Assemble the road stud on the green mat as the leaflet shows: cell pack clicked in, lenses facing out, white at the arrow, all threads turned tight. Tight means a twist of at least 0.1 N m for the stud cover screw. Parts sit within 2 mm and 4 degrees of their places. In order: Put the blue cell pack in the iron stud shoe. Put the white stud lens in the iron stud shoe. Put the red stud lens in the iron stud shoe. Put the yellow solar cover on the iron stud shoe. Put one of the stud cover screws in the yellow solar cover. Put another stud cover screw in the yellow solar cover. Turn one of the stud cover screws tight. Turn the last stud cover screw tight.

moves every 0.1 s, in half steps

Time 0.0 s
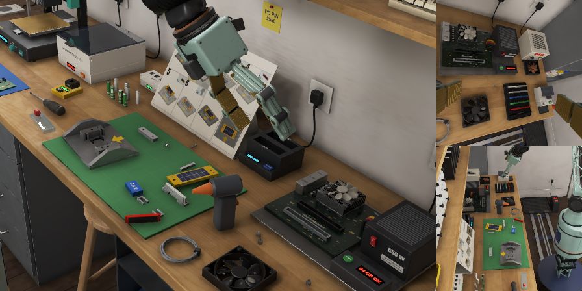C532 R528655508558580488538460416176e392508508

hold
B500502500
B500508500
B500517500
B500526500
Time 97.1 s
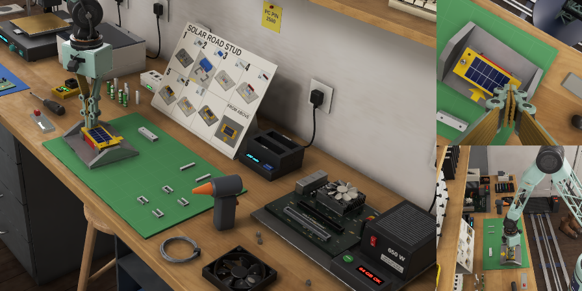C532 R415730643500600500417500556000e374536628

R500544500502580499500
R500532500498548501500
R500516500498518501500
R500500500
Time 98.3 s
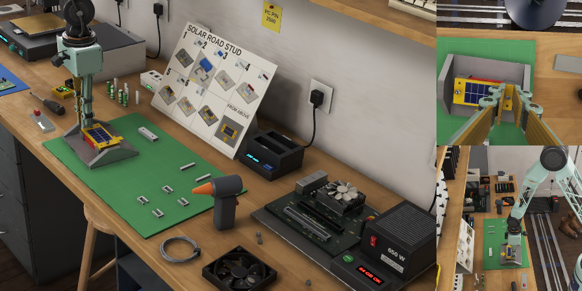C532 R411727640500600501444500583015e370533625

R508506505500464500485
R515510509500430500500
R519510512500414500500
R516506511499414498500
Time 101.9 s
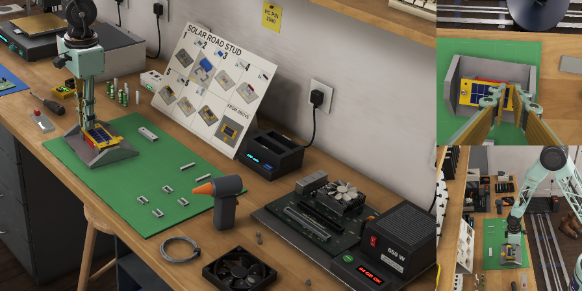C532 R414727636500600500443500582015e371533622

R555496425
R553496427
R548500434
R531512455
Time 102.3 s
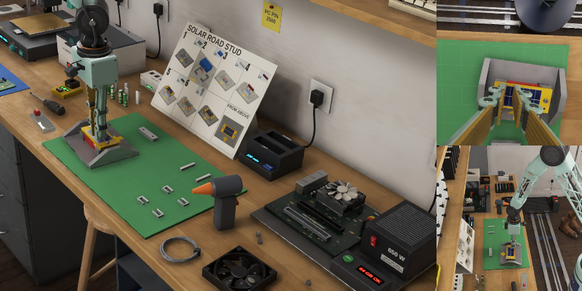C532 R425726621499600501443498582015e376535611

R517526475
R506524491
R501512497
R501504494
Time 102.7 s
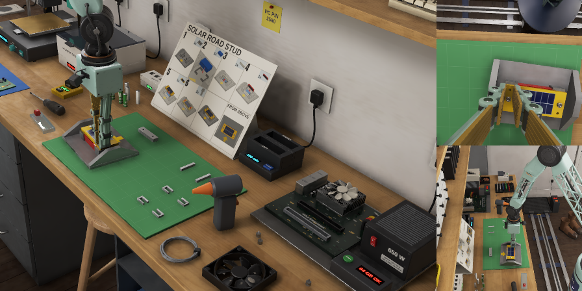C532 R427730618499600501444499583015e380538610

R509502492
R519502500
R529500512
R539500520
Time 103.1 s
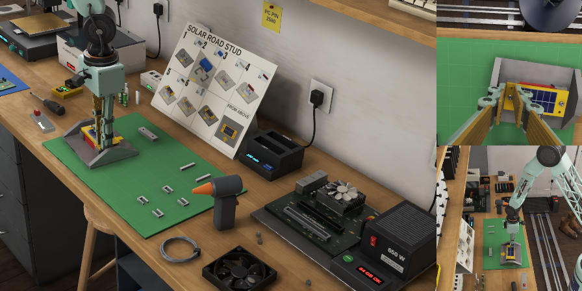C532 R429730619499600500443499582017e381539610

R537500522
R519500523
R499500522
R478500507
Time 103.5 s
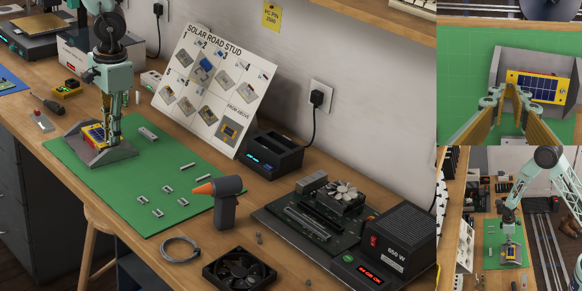C532 R433730623499600500444500583015e382540613

R470500490
R462500481
R464500480
R481502477
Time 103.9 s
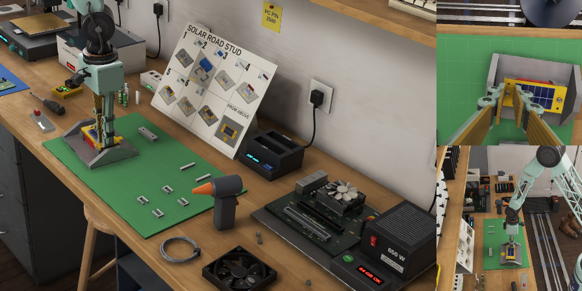C532 R428730620501600500443501582017e380538611

R497502476
R518502491
R530500510
R541500519
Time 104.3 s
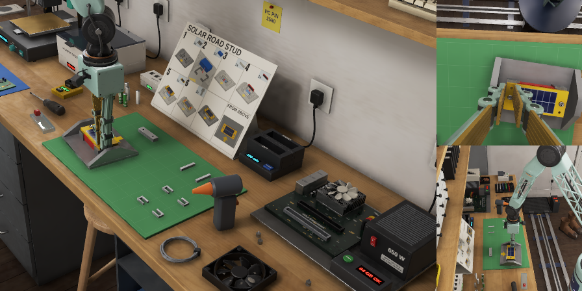C532 R429730618499600500443499582016e381539610

R541502524
R520502525
R498502523
R479502508
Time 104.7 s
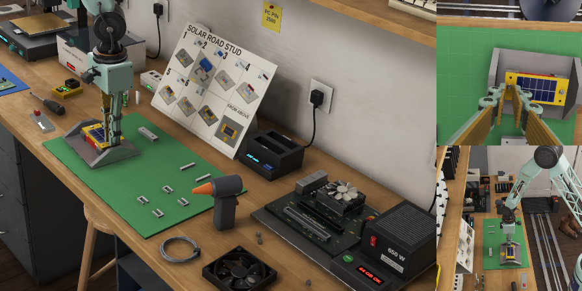C532 R433730623499600500443500582017e383540613

R470502493
R459502483
R459502481
R476504477
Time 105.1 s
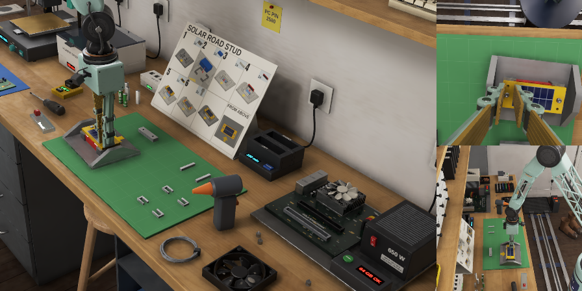C532 R429730620502600500444501583018e380538611

R495504477499500506507
R518504491
R530502510
R536502520
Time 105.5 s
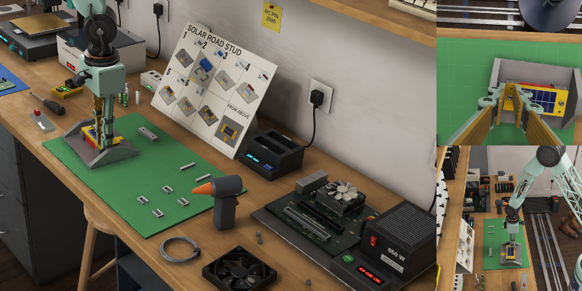C532 R429730619498600500443499582017e382539610

R537502522
R519504523
R498504523
R479504508
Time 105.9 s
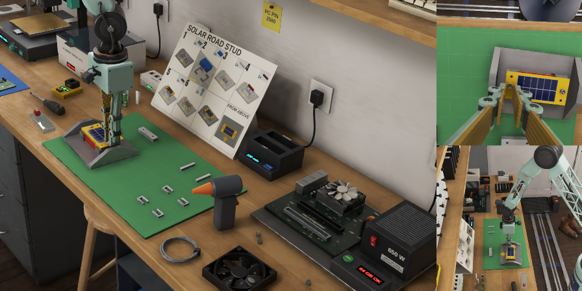C532 R433730623499600499444500583015e383540613

R471504492
R459504481
R459504481
R472504489
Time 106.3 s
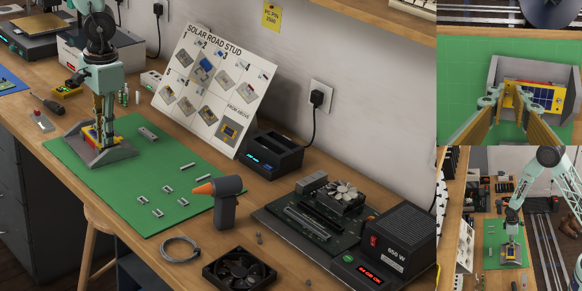C532 R428730620501600499444501583018e380538612

hold
hold
hold
hold
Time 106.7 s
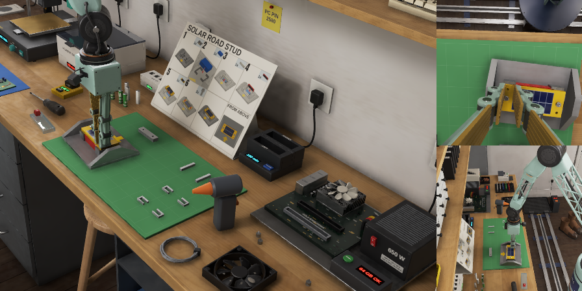C532 R427730619501600499444501583018e380537611

hold
R500504493
R508504483
R521504492
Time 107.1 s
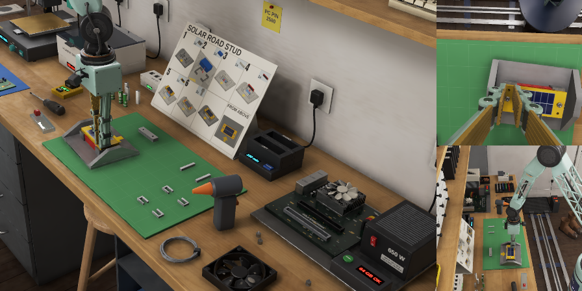C532 R427730618500600499444501583016e380538611

R529504508
R537504522
R537504522
R519504523
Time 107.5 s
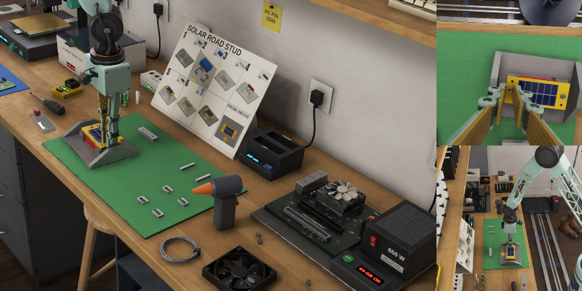C532 R433730621499600500443500582016e383540612

R498504523
R479504508
R470504493
R459504481
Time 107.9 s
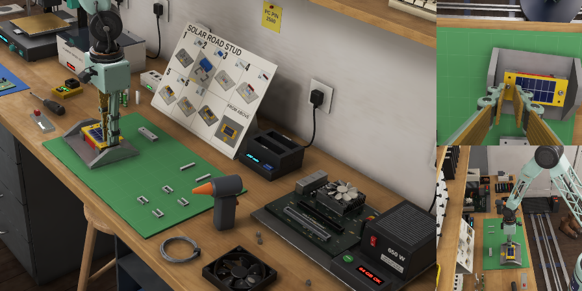C532 R432730622501600499444501583018e381539613

R460504478
R478504476
R498504478
R518504491
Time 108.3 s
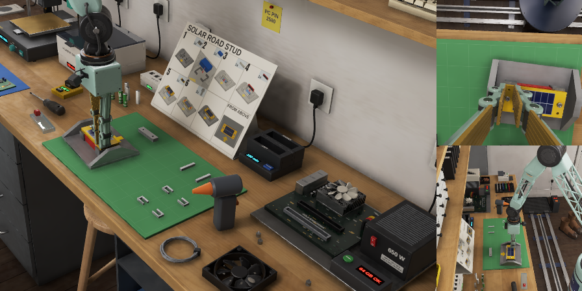C532 R427730618500600500444500583015e380538610

R529504508
R536504520
R537504522
R520504525
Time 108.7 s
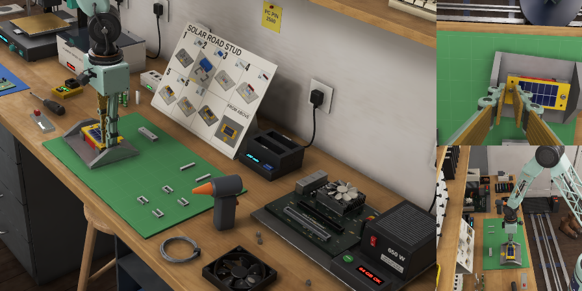C532 R432730620500600500443500582017e382540612

R503504524
R482504509
R471504492
R459504481
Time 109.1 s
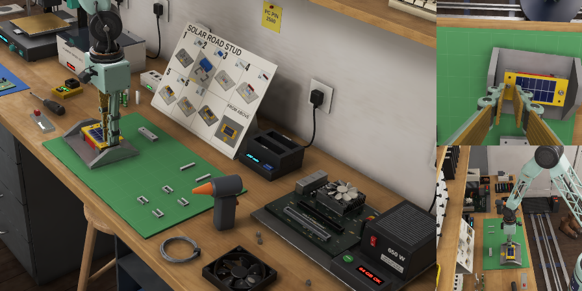C532 R431730622500600499444501583017e381539613

R461502480
R471492480
R485482484
R495480489
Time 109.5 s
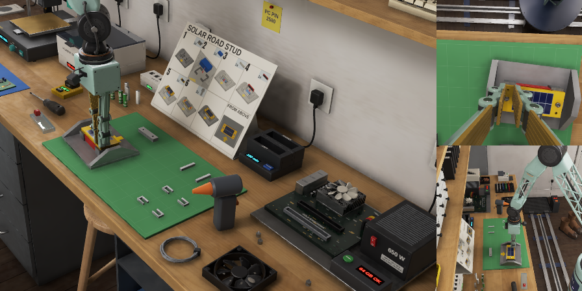C532 R426729618501600500444501583015e378536610

hold
hold
hold
hold
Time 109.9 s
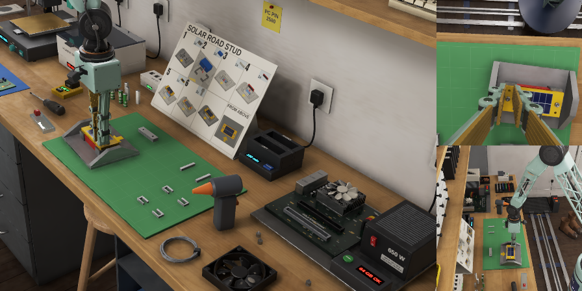C532 R426727618500600500444500583015e378536610

R507504507500466500485
R515508512500430500500
R517508513500414500500
R515504509500414500500
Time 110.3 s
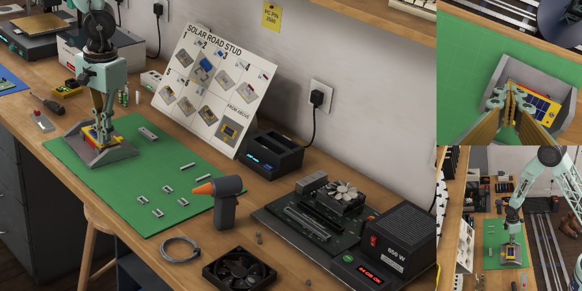C532 R429729619499600499416500555000e379537611

R513500506502414499500
R508502505502414499500
R501504502502426499500
R498506501502458499500
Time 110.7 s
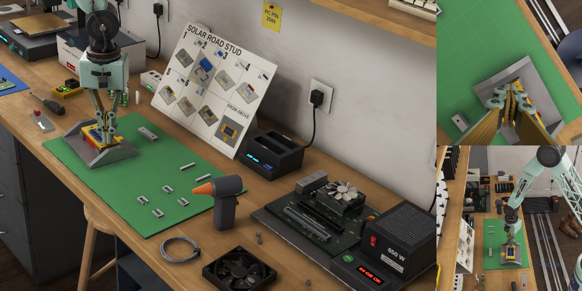C532 R430729620500600500400500499000e380538611

R499508498500486500500
R499508498
R500510500
R500518500
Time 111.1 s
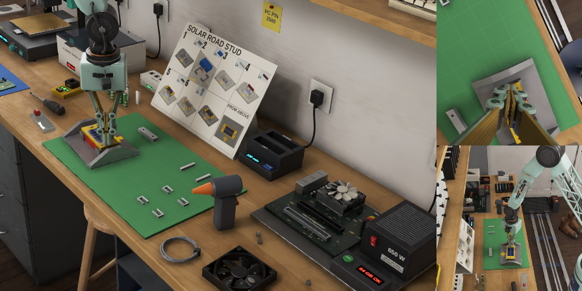C532 R430730620500600500400500492000e381538611

R500526500
R500534500
R500540500500504500500
R500546500500514500500
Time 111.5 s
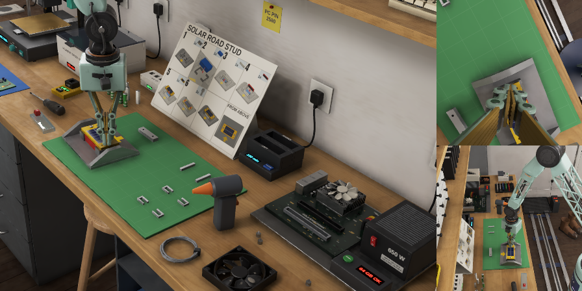C532 R430730620500600500400500493000e381539611

R501548502501532502500
R501548502499558503500
R500548500499578503500
R500548500498588501500
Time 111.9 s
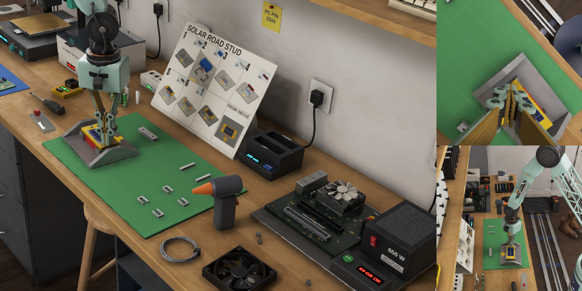C532 R430730620500600499404500528000e381539612

R500548500502590499500
R500548500504590502500
R502544499499582503500
R501532497497550502500
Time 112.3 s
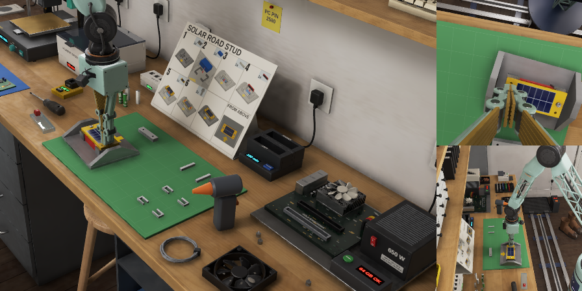C532 R430730621500600501437500578000e381539611

R500516500
R500500500
R495488496503502501510
R482482486500502500509
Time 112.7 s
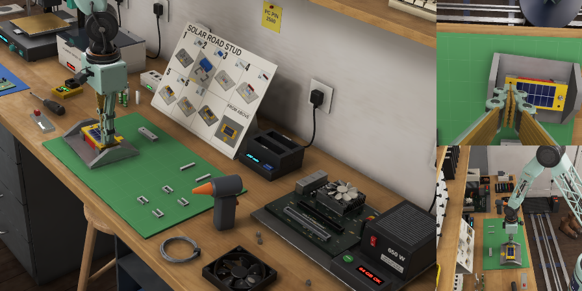C532 R430729620500600500444500583000e380538611

R471486480500500500500
R480494487
hold
hold
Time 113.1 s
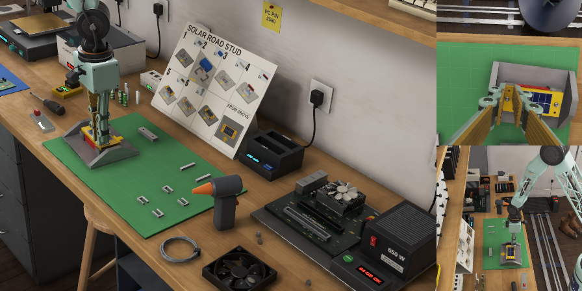C532 R426727618501600501444500583015e377535609

hold
hold
R509506506500464500485
R516512511500430500500
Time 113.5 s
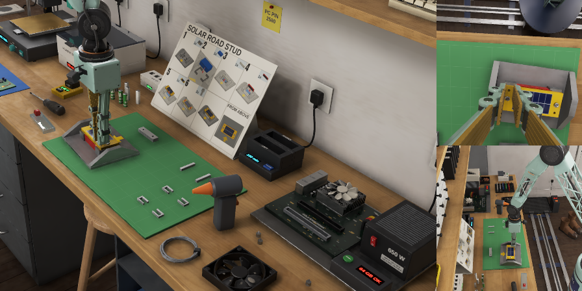C532 R427727618500600500437500578015e378536610

R520510513498412501500
R518504510498412501500
R514500508499414498500
R507504503502416499500
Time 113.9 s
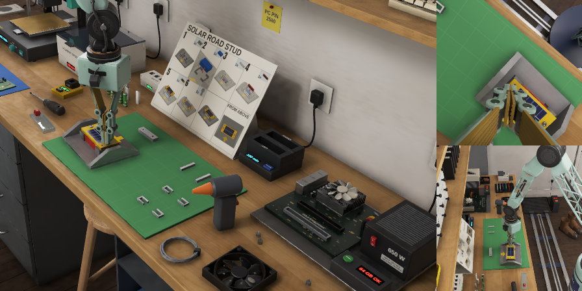C532 R431729620499600499403500526000e380538612

R501504502502426499500
R500506500502456499500
R500508500
R500508500
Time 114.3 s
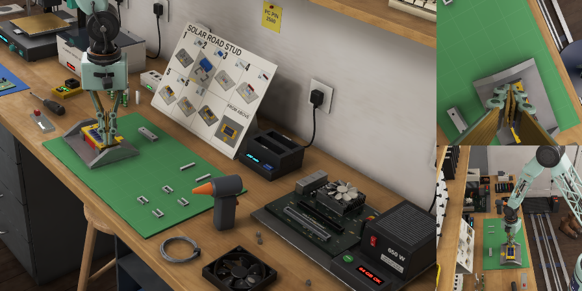C532 R431730621500600500400500491000e381539611

R500510500
R500518500
R500526500
R500536500
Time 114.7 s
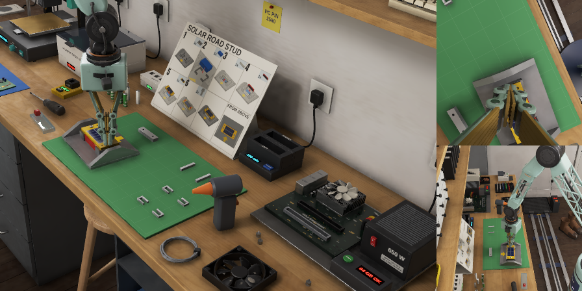C532 R431730620500600500400500491000e381539612

R500542500498504501500
R500546500498514501500
R500548500500532500500
R500548500503558501500
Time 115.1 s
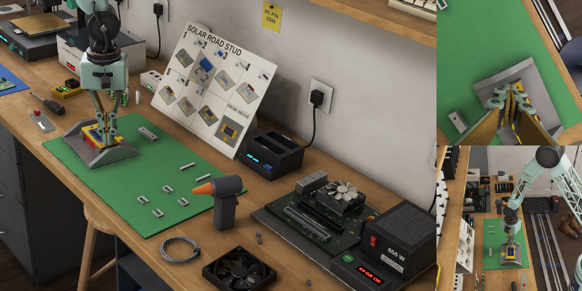C532 R431730621501600499400501501000e381539612

R500550500501580502500
R499550498497588502500
R499550498498588501500
R503502501501494502500
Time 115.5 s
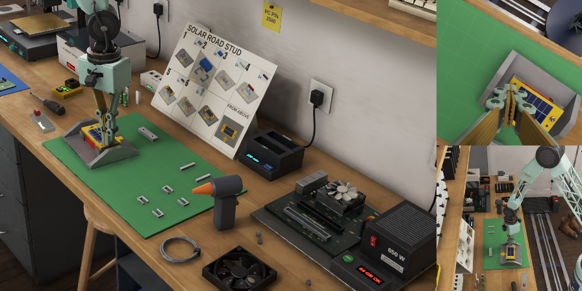C532 R431730620501600499417501555000e381539612

hold
R502502499496468500500
hold
hold
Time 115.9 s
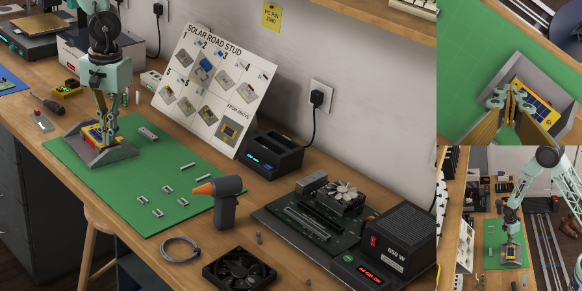C532 R431730620500600499408500539000e381539612

R500502500500512500500
R500500500500524500500
R500500500500532500500
R500498500500534500500
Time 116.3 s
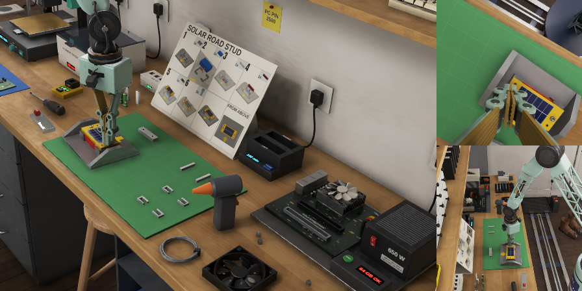C532 R431730620500600499414500551000e381539612

R500498500500534500500
R500496500500534500500
R500498500500534500500
R502498499502532499500
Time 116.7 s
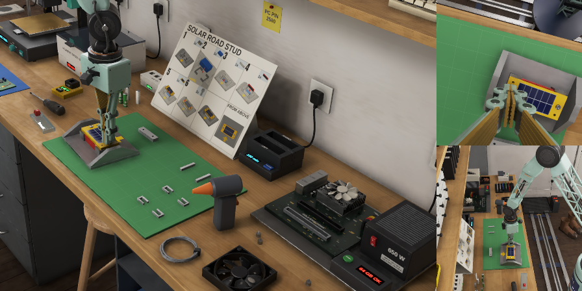C532 R431729620499600499429500571000e381538612

R500498500502528499500
R500498500500524500500
R500498500500516500500
hold
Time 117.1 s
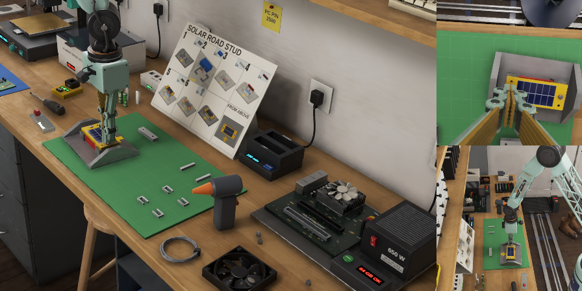C532 R431729620500600500443500582000e380538611

hold
hold
R498502501500466500500
R498502501500432500500
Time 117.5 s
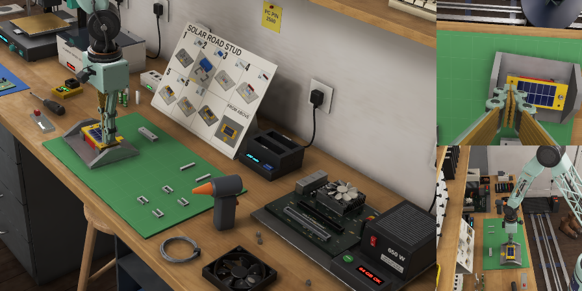C532 R431729620500600500437500577000e380538611

R498500501500414500500
R498500501500414500500
R498500501500414500500
R498502501500416500500
